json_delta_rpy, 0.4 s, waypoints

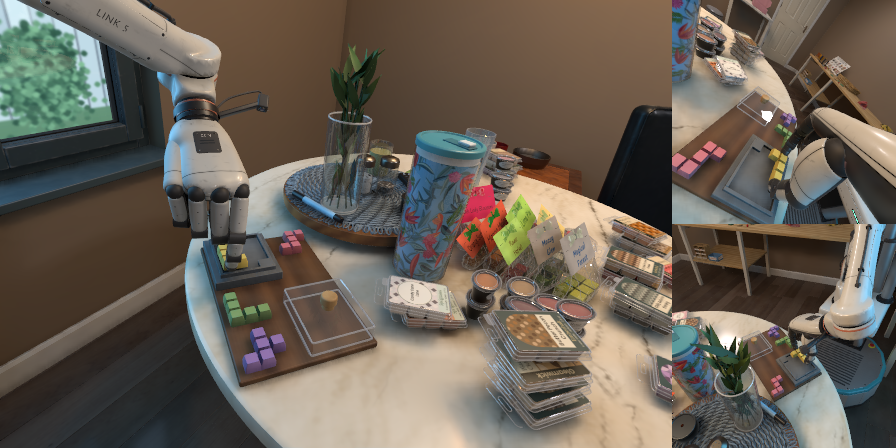R 567 10 55, -3 -6 -100, -41 -91 7, 30, tips 21 31 177, 21 101 178, 9 64 89, -14 61 79, -31 59 72. Camera 268 -424 401, 70 53 -49, 65 -75 11

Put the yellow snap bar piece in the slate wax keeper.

{"arm": {"position": {"x": -1.5, "y": -1.3, "z": -4.0}, "rotation": {"roll": 0.0, "pitch": -0.4, "yaw": 0.3}, "grip": 0.10, "thumb": {"thumb_x": 1.7, "thumb_y": 16.2, "thumb_z": -2.9}, "index": {"index_x": 1.9, "index_y": -15.1, "index_z": -2.9}, "middle": {"middle_x": 0.0, "middle_y": -0.6, "middle_z": 0.3}, "ring": {"ring_x": -0.1, "ring_y": -0.8, "ring_z": -0.2}, "little": {"little_x": 0.6, "little_y": -0.1, "little_z": -0.1}}}
